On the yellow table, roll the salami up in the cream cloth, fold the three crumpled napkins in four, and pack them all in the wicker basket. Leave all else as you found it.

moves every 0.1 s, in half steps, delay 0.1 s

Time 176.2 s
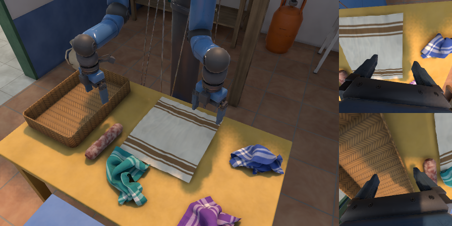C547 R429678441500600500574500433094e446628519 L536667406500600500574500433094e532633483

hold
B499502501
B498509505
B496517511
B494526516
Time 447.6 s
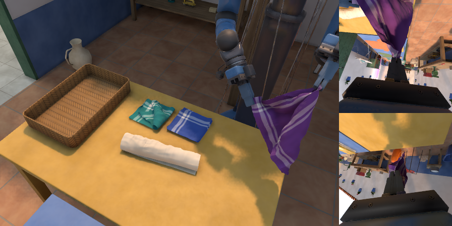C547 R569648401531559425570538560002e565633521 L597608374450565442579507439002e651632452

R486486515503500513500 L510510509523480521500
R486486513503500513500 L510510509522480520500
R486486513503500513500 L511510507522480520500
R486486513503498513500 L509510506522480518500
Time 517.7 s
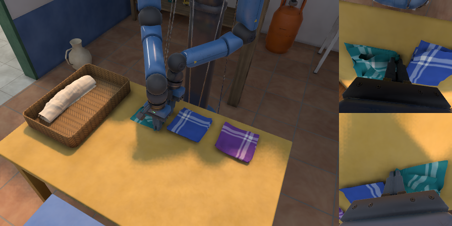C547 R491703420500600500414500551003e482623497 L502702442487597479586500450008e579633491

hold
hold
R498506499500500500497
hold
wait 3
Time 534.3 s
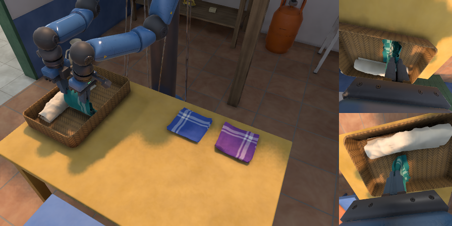C547 R399672440500600500548500588003e415621518 L420672428479597512453500412008e488622479

hold
hold
hold
hold
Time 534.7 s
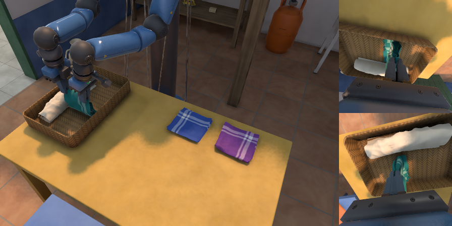C547 R399672440500600500548500588003e415621518 L420671428479597511453500412008e488622479

hold
R504500509 L504500507498502501500
R508502517498500501500 L509502515
R509504519495500503500 L511506520496500501500
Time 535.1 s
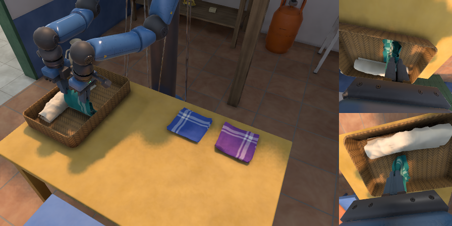C547 R399672441500600500548500588003e416623520 L421672429478597511452499412008e490623481

R510506517495500503500 L510508517495500503500
R507512514495500503500 L507514514495500503500
R504518509495500503500 L504518509495500503500
R501520502 L503520503
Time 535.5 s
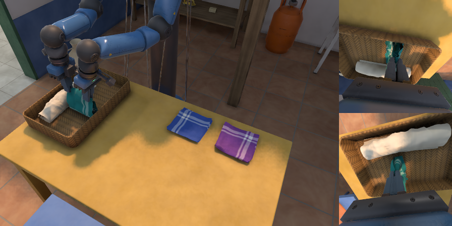C547 R401674445498600496547505588003e417625526 L423674433477597507452495412008e493626485

R499520498498502501500 L499518496498500501500
R494518490 L494520490498500501500
R493518486498500501500 L491518485498500501500
R492514483 L491514485
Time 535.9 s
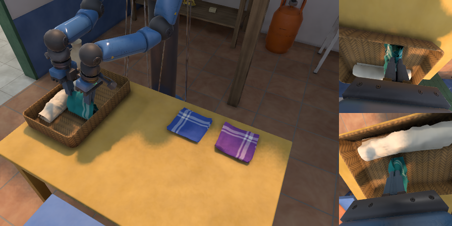C547 R401678443497600494548507587003e417625525 L422679431476597505452493413008e493626484

R491510487 L493510488498500501500
R496504493 L496506493
hold
hold
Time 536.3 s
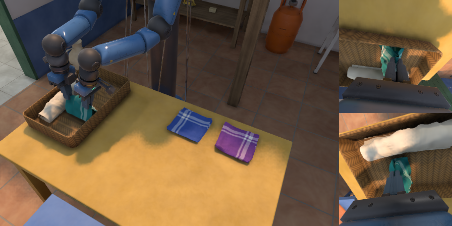C547 R399681441496600493548508588003e417624523 L421681429475597504452491413008e492625483

hold
R500500500
R498502499 L501500498
R496504493 L498504493
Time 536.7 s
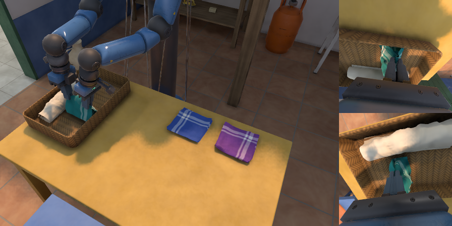C547 R400681441496600493548508588003e417624523 L421681429475597504452491413008e492625483

R493510488498500501500 L493508488
R490514483 L490514483
R489516480 L489516480
R489516479 L489516480
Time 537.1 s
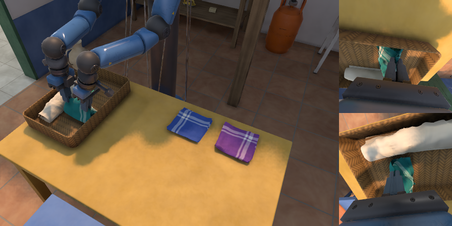C547 R398683438496600492548509588003e416623520 L419683426475597504452491413008e489623480

R489518480 L489516480502500501500
R491518481502500499500 L490518483502500499500
R492518483 L492518483503500497500
R492516483502500499500 L492518483505500497500
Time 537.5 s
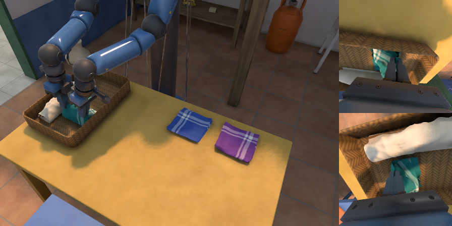C547 R395687433496600494548507588003e414619514 L417687422476597506452493413008e485620475

R491518485505500497500 L491518485505498497500
R491518485507500496500 L491518485505498497500
R491518485507500496500 L491518485507500498500
R491518485507500496500 L491518485509500496500
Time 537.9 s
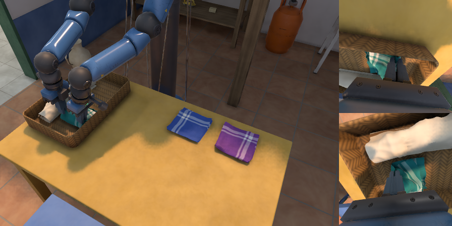C547 R393692430499600498547502588003e411613506 L415692418478597510452498412008e480614468

R493516488507500496500 L495516488508500494500
R497508495505500497500 L498508493
R500502500
L501498502500500500500
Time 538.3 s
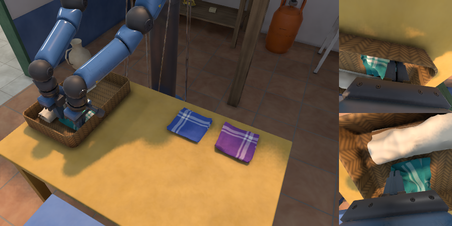C547 R392695428501600503547497588003e409606499 L414695416481597514452504412008e475607463

hold
hold
hold
R499504498502500501518 L499504498500500500513
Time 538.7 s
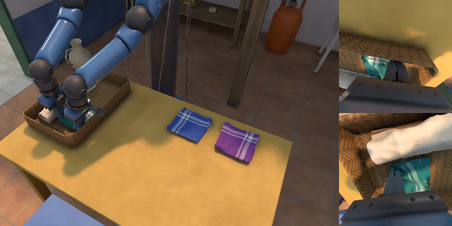C547 R392694428501600502547497588003e409606499 L414694417481597514452504412008e475607463

R499506498 L497506497
R499502498 L499504498
hold
R499498498 L501498498
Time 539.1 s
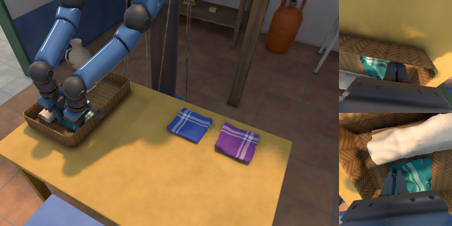C547 R392695428501600503547497588021e408604497 L414696416481597515452504412017e474605461

R497498495 L497496495
R495494488 L494494490
R492488483 L491488485
R490480483 L490482483
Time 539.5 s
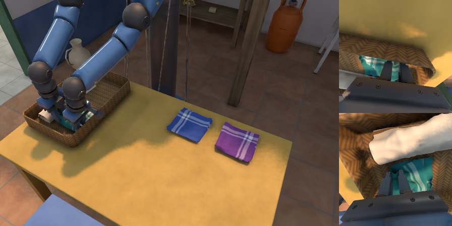C547 R391695426501600503547497588021e407599492 L413695414481597514452504412021e472602459

R490472483 L489472480
R491460485 L492458483
R493444488 L495444488
R497432495 L497432495
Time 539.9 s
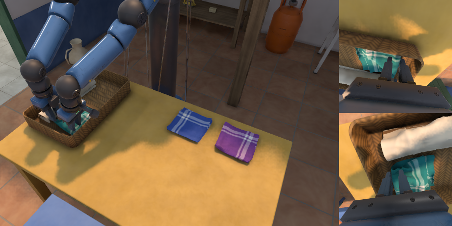C547 R389687422501600503547497588021e407599493 L411687410481597514452504412021e472601458

R500430500 L500430500
R501456502 L501456502
R501486502
L500500500
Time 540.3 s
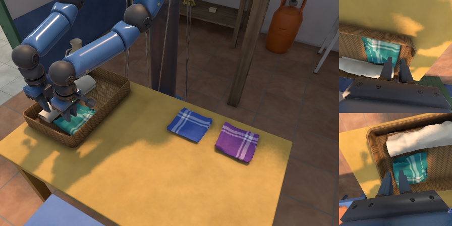C547 R389676422501600503547497588021e407603496 L411675410481597514452503412021e474605460

hold
hold
R500498500
R509494513498500499504 L509494515499500502504
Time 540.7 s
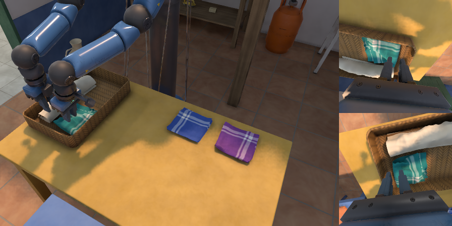C547 R389676422501600503547497588021e407603496 L411676410481597515452504412021e474605460

R526486536496502501500 L523486537
R540482560496502501509 L539484558498500501508
R547484572496500501500 L547484572495502503500
R553490580498500501507 L553490580497502503512
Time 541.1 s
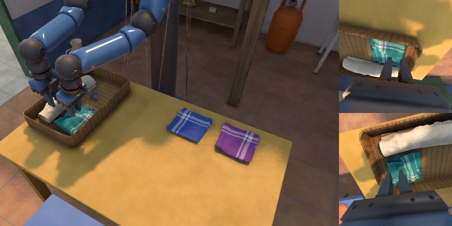C547 R395673430501600500548500588030e413617511 L416673419479597513452502412026e484618473

R556498585 L557498583
R558504586500500500504 L556504585500500500504
R560508586 L558506586
R559508584502500499504 L559508584501500498504
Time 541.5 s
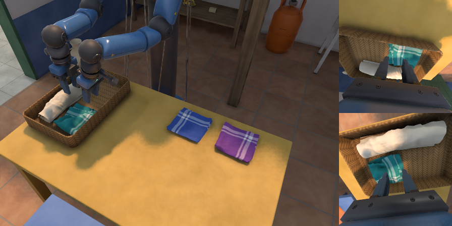C547 R407673449500600499548501588037e420627530 L429673437478597511452500412037e498629489

R556508579 L555508581
R549508571500500500504 L549506573502500501504
R540506558 L539506558
R529504541 L527504540
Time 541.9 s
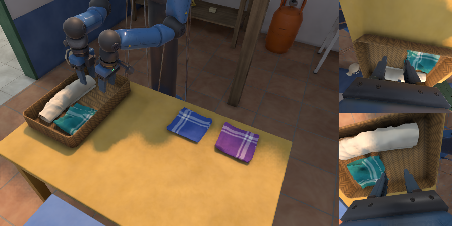C547 R419674466500600499548501588045e423632546 L440674454478597512452500412045e511633503

R511502520502500499500 L512502518
L503502503
hold
R501500498
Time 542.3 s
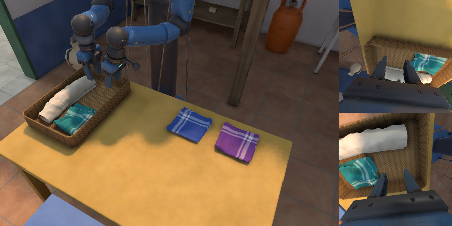C547 R421675469500600500548500588045e423632548 L443674458478597512452500412045e513633505

hold
hold
R502500501 L499498502
R502500501
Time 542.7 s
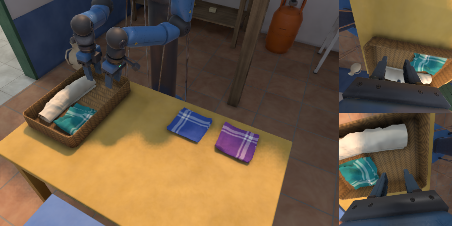C547 R421675469500600500548500588045e423632548 L443674458478597512452500412045e513633504

hold
hold
B500501500
B500505500
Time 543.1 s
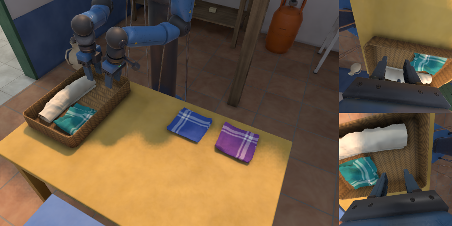C547 R422675469500600500548500588045e424632548 L443674458478597512452500412045e513633504

B500513500
B500521500
L505500497500500500500 B499528500
B499534500
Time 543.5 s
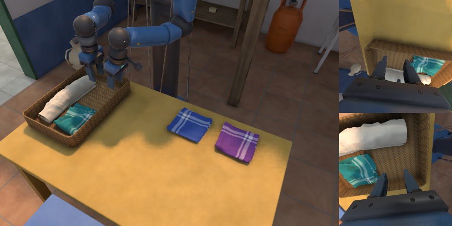C547 R427675467501600499548500588045e431632544 L448674455479597512452500412045e520633501

B499540500
B500544500
B499548500
B499552500
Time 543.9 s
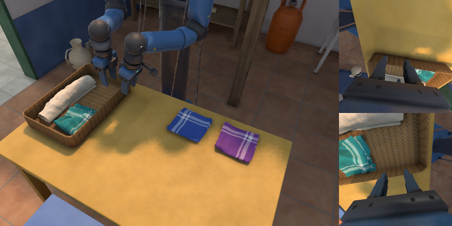C547 R444675458500600500548500588045e448632535 L465674446479597512452500412045e537633491

B499555500
B499557501
B499558501
B499558500
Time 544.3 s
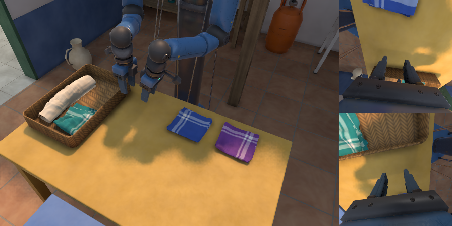C547 R466675446500600500548500588045e470632523 L487674434479597512452500412045e560633480

B499557500
B499554500
B500551500
B500547500
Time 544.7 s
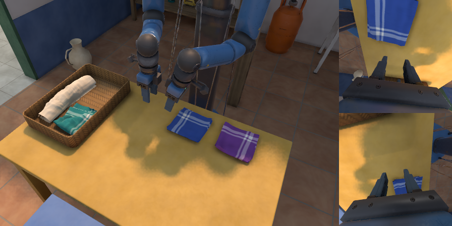C547 R488675434500600500548500588045e492632511 L509674423478597512452500412045e581633468

B499543500
B499538500
B500532500
B500525500
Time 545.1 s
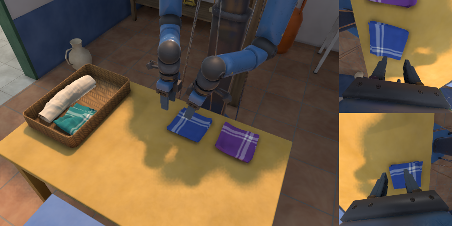C547 R505675425500600500548500588045e507632503 L526674414478597512452500412045e596633460

L498500501 B499518500
B499511500
hold
hold
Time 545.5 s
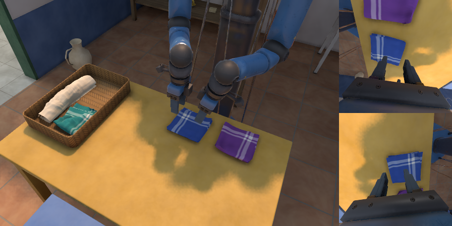C547 R511675422500600500548500588045e512632501 L532674411478597512452500412045e601633458

hold
hold
hold
hold
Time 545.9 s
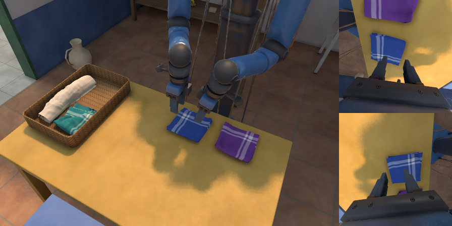C547 R510675423500600500548500588045e512632501 L531674411479597512452500412045e601633458

hold
hold
hold
R498516501 L498514501
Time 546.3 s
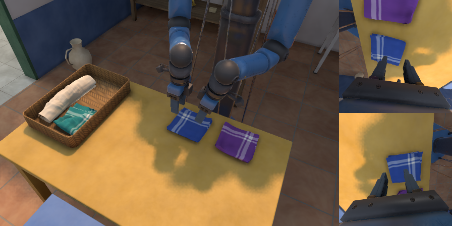C547 R510675422500600500548500588045e512632501 L532674411479597512452500412045e601633458

R498532499 L498532499
R498544499 L500544500
R498552499 L498552499
R498558501 L498558499
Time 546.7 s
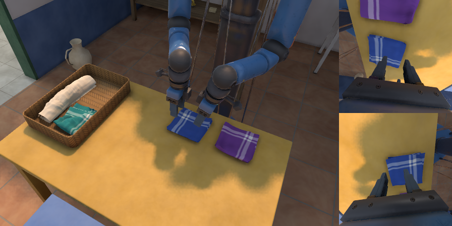C547 R510683422500600500548500588045e512632502 L531682411479597512452500412045e602633458

R496558501 L498558499
R496556501 L498556499
R496552499 L496552499
R498544499 L498542499
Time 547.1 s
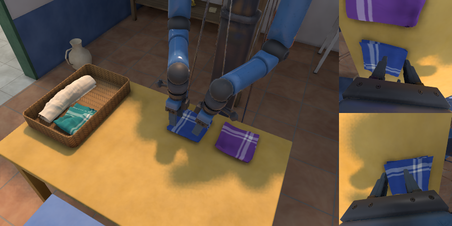C547 R509696422500600500548500588045e512632502 L531695411479597512452501412045e601633458

R498532499 L498532499
R500516500 L498518499
R500504500 L500504500
hold
